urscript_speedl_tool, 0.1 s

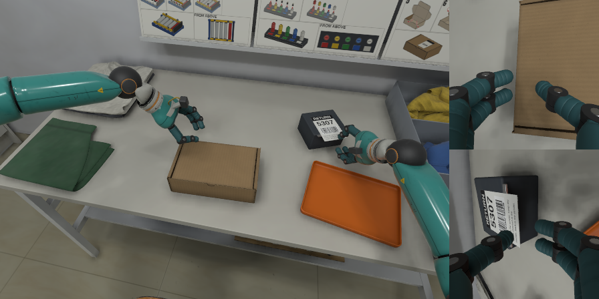R 356 582 525, -13 66 74, 14 75 -64, 22, tips 0 -20 145, 12 19 146, -12 20 146. L -86 527 522, 60 79 11, -16 26 -95, 24, tips 0 21 145, 12 -20 147, -12 -20 147. Base. Camera 1477, 0 76 65, 100 1 0

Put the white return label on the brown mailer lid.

speedl(in_tool([-0.004, -0.040, 0.097, 0.00, 0.00, 0.00]), a=5) # right
rq_move(219) # right
set_thumb([0.000, 0.039, -0.014]) # right
set_index([0.000, -0.015, -0.011]) # right
set_middle([0.000, -0.015, -0.012]) # right
speedl(in_tool([0.000, 0.000, 0.000, 0.00, 0.00, 0.00]), a=5) # left
rq_move(206) # left
set_thumb([0.000, 0.000, 0.000]) # left
set_index([0.000, 0.000, 0.000]) # left
set_middle([0.000, 0.000, 0.000]) # left
set_base([0.000, 0.000, 0.00])
